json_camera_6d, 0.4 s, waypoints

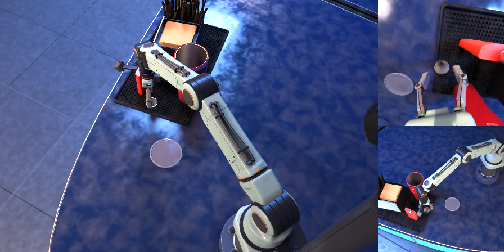R -124 -95 1108, -3 53 85, -4 -85 53, 53. Camera 2028, 2 -52 -85
{"arm": {"position": [-0.124, -0.095, 1.108], "rotation": [-0.999, 0.018, -0.042, -0.037, -0.849, 0.526], "gripper": 0.053}}

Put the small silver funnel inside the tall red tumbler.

{"arm": {"position": [-0.123, -0.080, 1.138], "rotation": [-0.999, 0.018, -0.042, -0.038, -0.850, 0.525], "gripper": 0.053}}
